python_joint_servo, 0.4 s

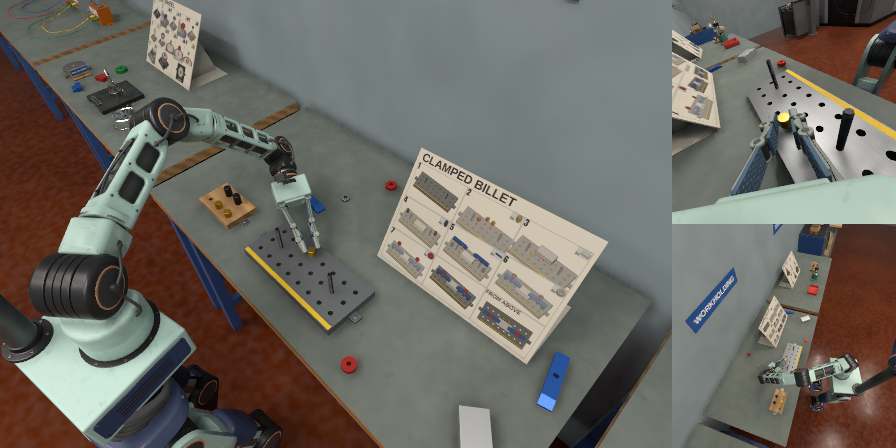R joints -27 73 -30 72 -15 86 -42, 467 -106 51, -53 -73 -42, -81 59 1, 20. Torso joints 406. Base. Camera -47 -609 869, 54 43 -73, 56 -82 -7
arm.servo_j([-0.477, 1.279, -0.531, 1.262, -0.266, 1.506, -0.738])
arm.gripper.move(0.020)
torso.move(0.406)
base.move(0.000, 0.000, 0.000)

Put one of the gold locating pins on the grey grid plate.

arm.servo_j([-0.474, 1.296, -0.526, 1.250, -0.263, 1.504, -0.731])
arm.gripper.move(0.000)
